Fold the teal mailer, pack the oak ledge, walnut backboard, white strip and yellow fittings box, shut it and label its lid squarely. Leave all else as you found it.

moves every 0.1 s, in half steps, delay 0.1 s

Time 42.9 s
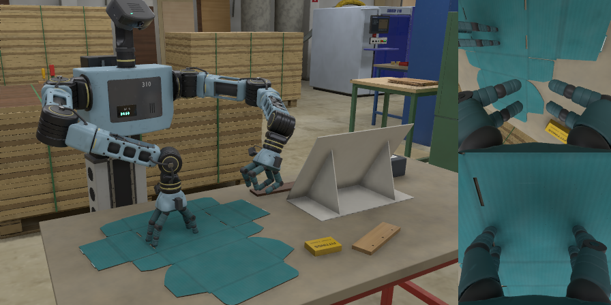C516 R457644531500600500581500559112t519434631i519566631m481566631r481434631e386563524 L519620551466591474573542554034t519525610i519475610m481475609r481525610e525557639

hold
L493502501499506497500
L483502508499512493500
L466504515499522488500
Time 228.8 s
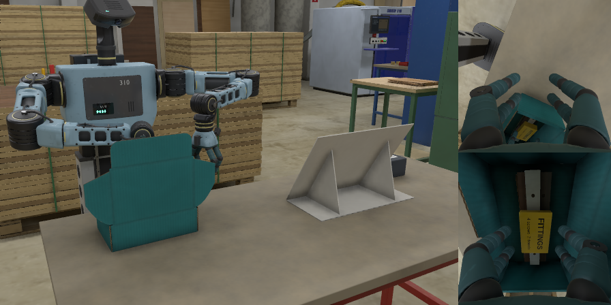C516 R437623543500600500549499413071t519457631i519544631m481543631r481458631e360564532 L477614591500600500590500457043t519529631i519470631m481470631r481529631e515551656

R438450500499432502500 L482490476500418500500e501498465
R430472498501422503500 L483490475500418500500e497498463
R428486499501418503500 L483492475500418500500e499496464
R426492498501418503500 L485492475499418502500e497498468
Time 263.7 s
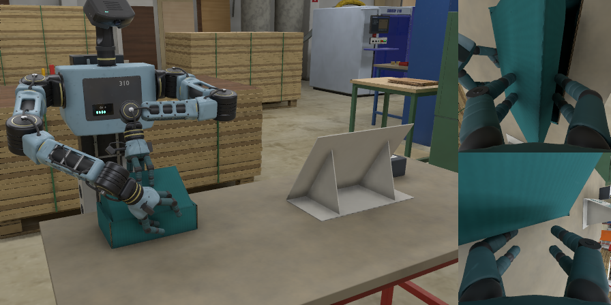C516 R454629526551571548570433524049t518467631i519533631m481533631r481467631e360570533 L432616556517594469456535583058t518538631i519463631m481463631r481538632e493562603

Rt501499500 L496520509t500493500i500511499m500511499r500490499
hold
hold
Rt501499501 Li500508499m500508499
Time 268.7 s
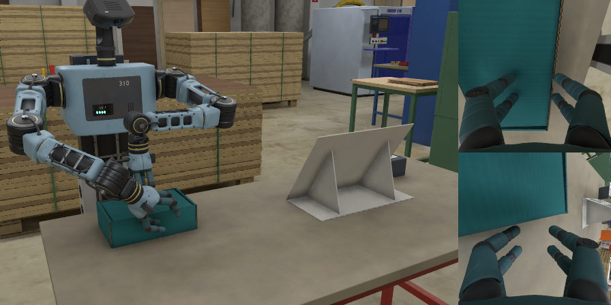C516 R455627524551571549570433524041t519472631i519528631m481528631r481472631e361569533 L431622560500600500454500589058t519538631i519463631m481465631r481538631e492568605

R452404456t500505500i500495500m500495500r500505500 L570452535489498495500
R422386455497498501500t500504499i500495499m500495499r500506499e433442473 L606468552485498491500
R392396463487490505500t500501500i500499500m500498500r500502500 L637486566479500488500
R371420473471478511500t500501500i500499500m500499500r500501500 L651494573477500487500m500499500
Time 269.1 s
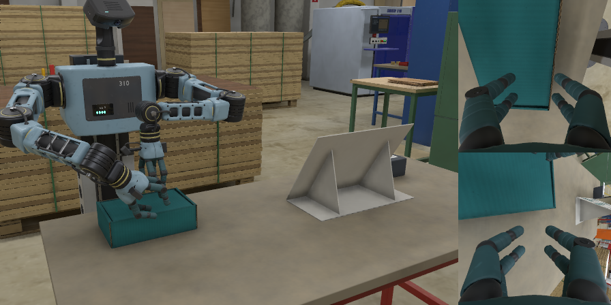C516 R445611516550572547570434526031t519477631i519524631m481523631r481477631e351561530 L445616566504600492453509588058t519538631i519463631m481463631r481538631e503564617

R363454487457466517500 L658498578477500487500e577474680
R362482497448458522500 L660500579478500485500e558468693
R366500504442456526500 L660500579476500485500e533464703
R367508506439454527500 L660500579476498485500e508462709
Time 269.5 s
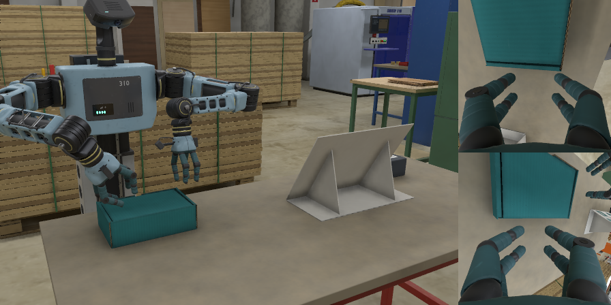C516 R426606514537585537569448551030t519477631i519523631m481523631r481477631e339554528 L467616576509598480454522586058t519538631i519463631m481463631r481538631e513561639

R368512509439454527500 L660500579476498485500
R370514510442454526500 L660500579476498485500
R383512509447458524500 L659500576476500485500
R400510506453464520500 L659498576476500485500
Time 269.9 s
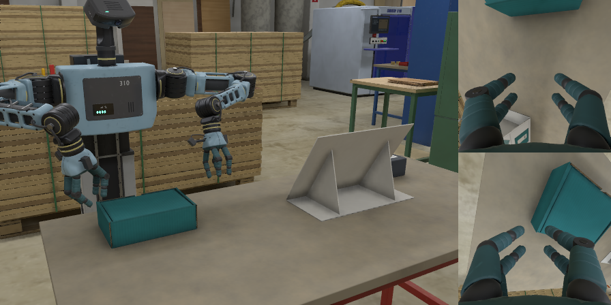C516 R405608514519597512557479579030t519477631i519523631m481523631r481477631e323548531 L493616588516593467456537582058t519538631i519463631m481463631r481538631e512554673

R425508505466474517500 L659498576476500485500e423458632
R447506504477482511500 L660498577476498485500
R470504503486490507500 L660500577474498485500
R484502501494494504500 L660500577474498485500
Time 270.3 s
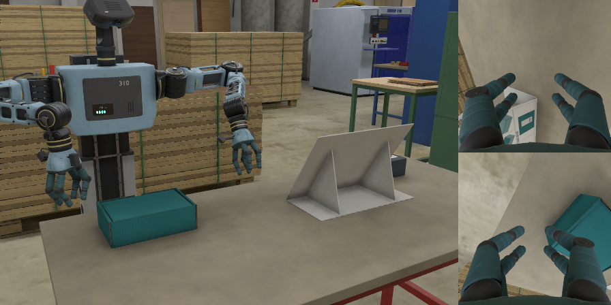C516 R392609515510599495546500589030t519477631i519523631m481523631r481477631e312547535 L522616601524585454460552575058t519538631i519463631m481463631r481538631e498546698

L660500579474498485500e460484539
L660498577475498484500e476494522
L660498577476498485500e487510514
Re503492499 L660498577476498485500e497534505
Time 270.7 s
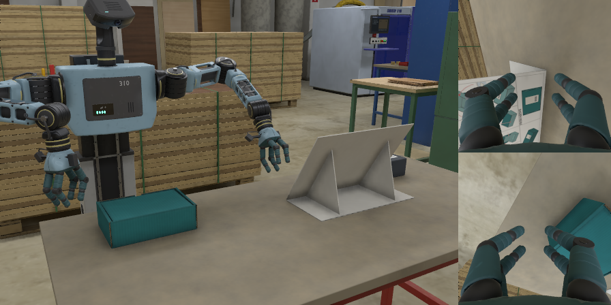C516 R391610515509599494545501589030t519477631i519523631m481523631r481477631e312547536 L547616612530576443464565567059t519538631i519463631m481463631r481538631e493544703

L660498577475498484500
L661500575475498484500
L652510571475500486500
L642522564477500487500
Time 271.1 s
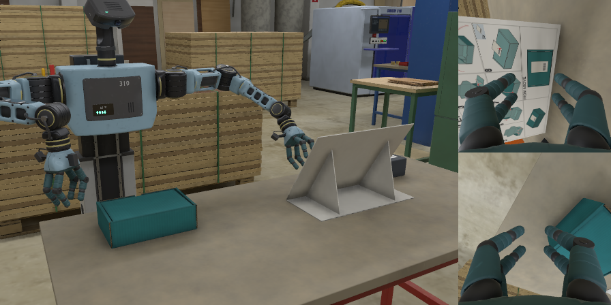C516 R391610515509599494545501589030t519477631i519523631m481523631r481477631e312547536 L571616623535567434468575558059t519538631i519463631m481463631r481538631e493551703

L606538547481500489500
L567552527
R497500501 L530552512e518538466
L508542502e507532479
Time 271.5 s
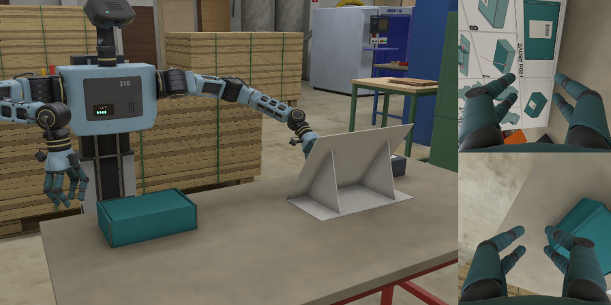C516 R392610515509599494545501589030t519477631i519523631m481523631r481477631e312546536 L588624631538558428472582551059t519538631i519463631m481463631r481538631e500563695

L499524497
L497512496501500498500
hold
hold
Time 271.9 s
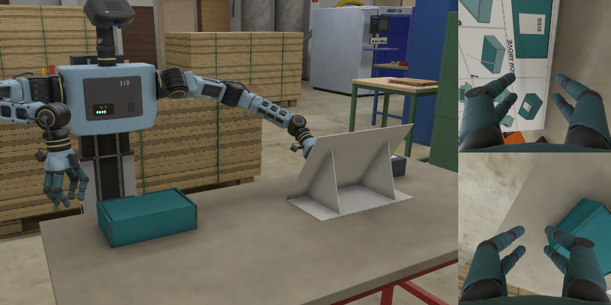C516 R392610515509599494545501589030t519477631i519523631m481523631r481477631e312546536 L588628631539558428472582551059t519538631i519463631m481463631r481538631e500566694

hold
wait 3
R496500500 L496496500
L494496499
hold
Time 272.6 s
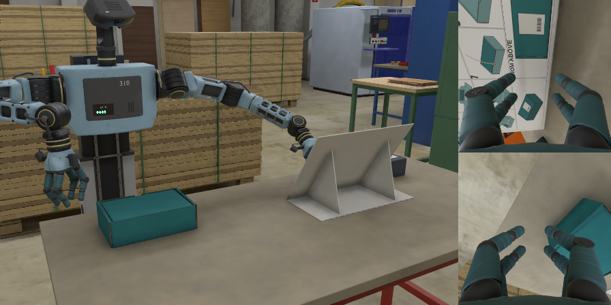C516 R391610515509599494545501589030t519477631i519523631m481523631r481477631e312546536 L588628631539558428473582551059t519538631i519463631m481463631r481538631e500566694

L496496500
hold
hold
B500501500
B498506500
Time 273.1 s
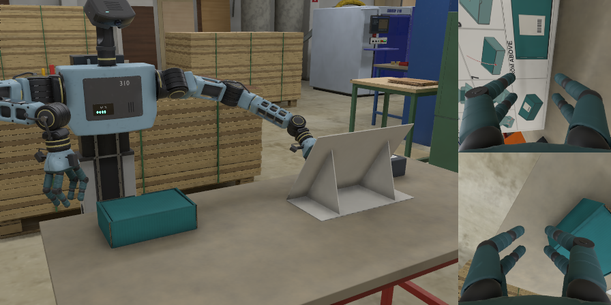C516 R391610515509599494545501589030t519477631i519523631m481523631r481477631e312546536 L588628631539558428473582551059t519538631i519463631m481463631r481538631e500566694

B494515499
B490525499
B487535499
R504496506 B485543499
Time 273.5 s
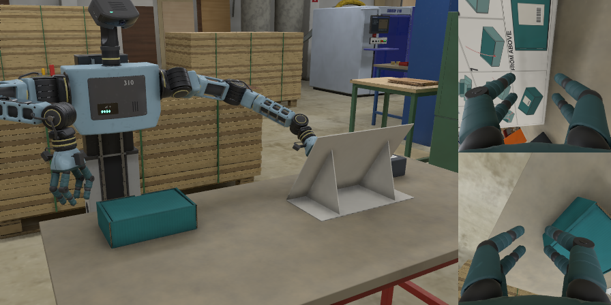C516 R395610520510599495545501589030t519477631i519523631m481523631r481477631e316546540 L592627636539558428473582551059t519538631i519463631m481463631r481538631e504566698

B482550498
B480556498
B478560497
B477563497
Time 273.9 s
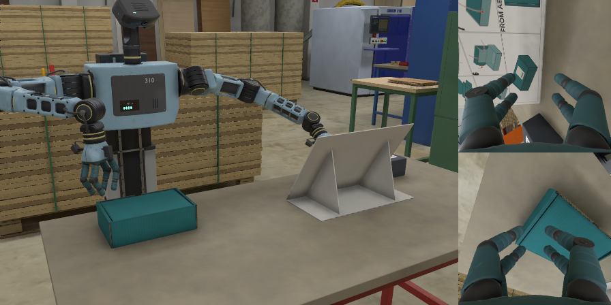C516 R413610540509599494545501589030t519477631i519523631m481523631r481477631e334546562 L610627654539558428473582551059t519538631i519463631m481463631r481538631e523566718

B476564498
B476564498
B477562498
B479558498
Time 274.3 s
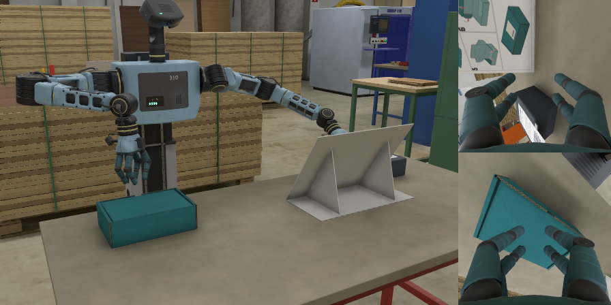C516 R429610559509599494546501589030t519477631i519523631m481523631r481477631e348546578 L627628672538558428473582551059t519538631i519463631m481463631r481538631e537566734

B481553498
B483547498
B485540498
B488531499
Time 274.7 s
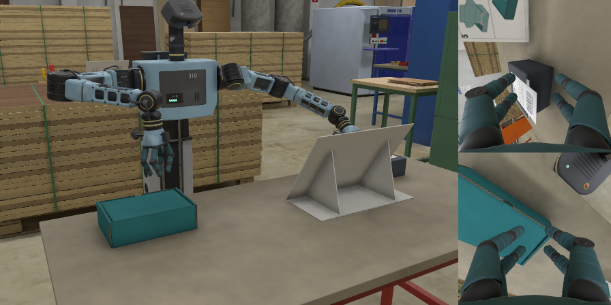C516 R444610575509599494547501588030t519477631i519523631m481523631r481477631e363546596 L643628688538558427474582551059t519538631i519463631m481463631r481538631e554566751

B492522499
B496512500
hold
hold
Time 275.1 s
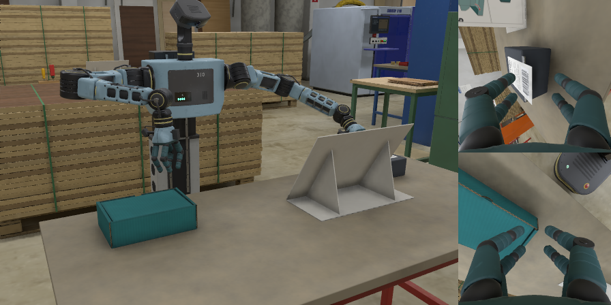C516 R450610582509599494547501588030t519477631i519523631m481523631r481477631e370547605 L649628694537558427474582551059t519538631i519463631m481463631r481538631e561566759

hold
hold
hold
hold
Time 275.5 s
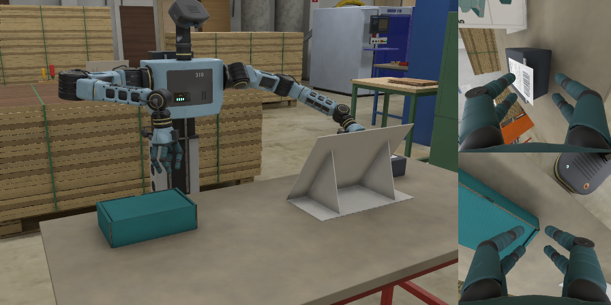C516 R449610582509599494547501588030t519477631i519523631m481523631r481477631e370546604 L648628693537558427474582551059t519538631i519463631m481463631r481538631e561566759

hold
hold
Lt500494500i500506500m500506500r500494500
Lt500488500i500512500m500512500r500488500
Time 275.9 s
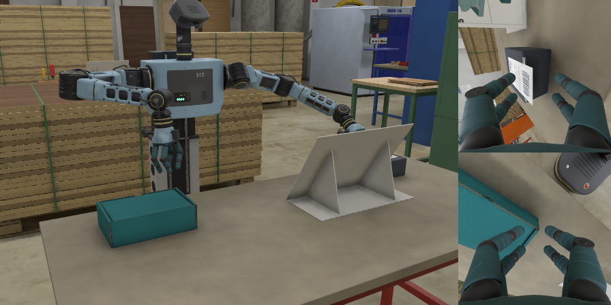C516 R449610581509599494547501588030t519477631i519523631m481523631r481477631e370546604 L648628693538558427474582551057t519537631i519463631m481463631r481537631e561566759

Lt500488500i500512500m500512500
Lt500498500i500502500m500502500r500498500
Lt500493498i500511497m500511497r500488497
Lt500496500i500504500m500504500r500495500
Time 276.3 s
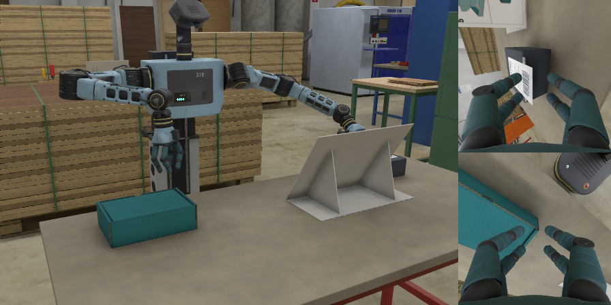C516 R449610582509599494547501588030t519477631i519523631m481523631r481477631e370546604 L648628694537558427474582551039t519528631i519472631m481472631r481529632e561566759

Lt500492499i500510498m500511498r500489498
Lt500499501i500500501m500500501r500500501
hold
Le496514500
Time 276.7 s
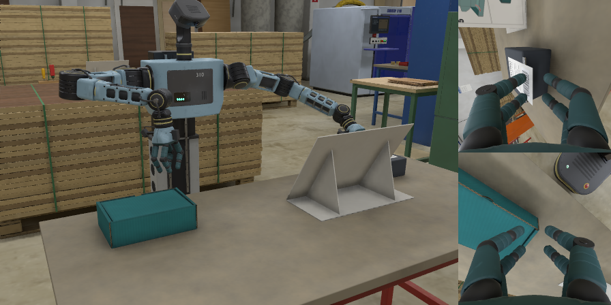C516 R449610582509599494547501588030t519477631i519523631m481523631r481477631e370546604 L648628693537558427474582551027t519522631i519479630m481479631r481521631e561566759

Le490524502
Le488534501
L503492499499502497500e480556495
L509490491e477592474
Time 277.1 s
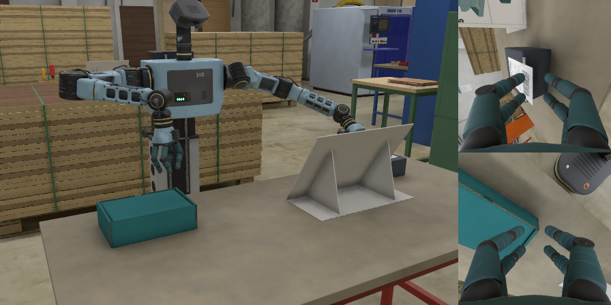C516 R449610582509599494547501588030t519477631i519523631m481523631r481477631e370546604 L648628694537558427474582551029t519523631i519477631m481477631r481523631e560569759

L514498480500500500500e480602453
L514504475
L512504479
L506500487
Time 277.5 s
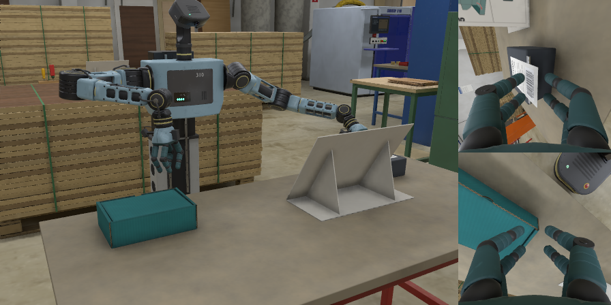C516 R449610582509599494547501588030t519477631i519523631m481523631r481477631e370546604 L651627691537557427474582551029t519523631i519477631m481477631r481523631e558582754

L502498496
hold
hold
hold
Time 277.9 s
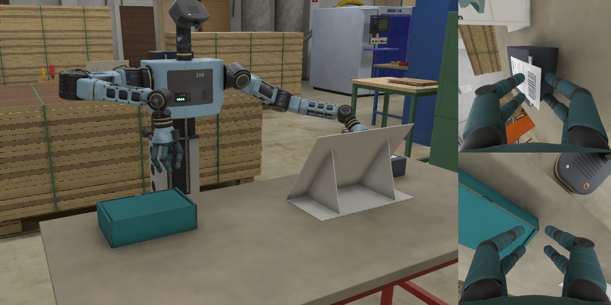C516 R449610582509599494547501588030t519477631i519523631m481523631r481477631e370546604 L651627690537558427474582551029t519523631i519477631m481477631r481523631e558583752

Lt500495500i500504500m500505500r500495500
Lt500494500r500494500
Li500504500m500505500
Lt500494500i500504500m500505500r500494500
Lt500494500i500504500m500505500r500494500
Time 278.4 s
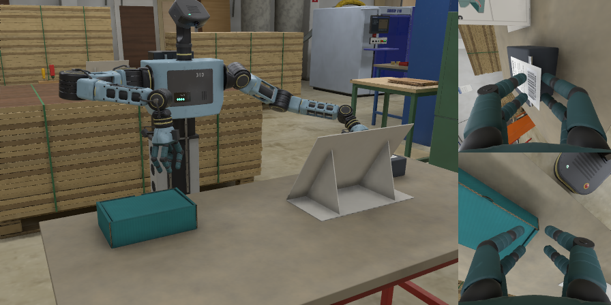C516 R449610582509599494547501588030t519477631i519523631m481523631r481477631e370546604 L651627690537558427474582551020t519517631i519481631m481482631r481518631e558583752

Lt500494500i500504500m500505500r500494500
Lt500494500i500504500m500505500r500494500
Lt500494500i500504500m500505500r500494500
Lt500494500i500504500m500505500r500494500
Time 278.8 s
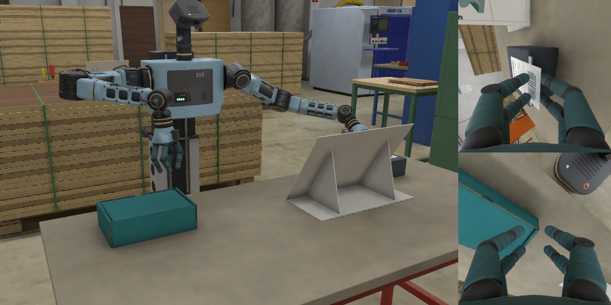C516 R449610581509599494547501588030t519477631i519523631m481523631r481477631e370546604 L651627690537558427474582551008t519510631i519485631m481487631r481511631e558583752

Lt500495500i500504500m500505500r500494500
Li500504500m500505500
Li500502501m500500499
Lt500495497i500506497m500507496r500493496
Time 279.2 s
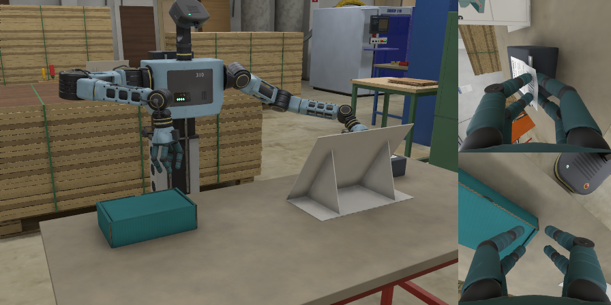C516 R449610582509599494547501588030t519477631i519523631m481523631r481477631e370546604 L651627690537558427474582551001t519505632i519488631m481490632r481506632e558583752

Lt500490495i500513494m500515493r500486492
Lt500487493i500519490m500521490r500481489
L497498501i500518491r500484491
hold
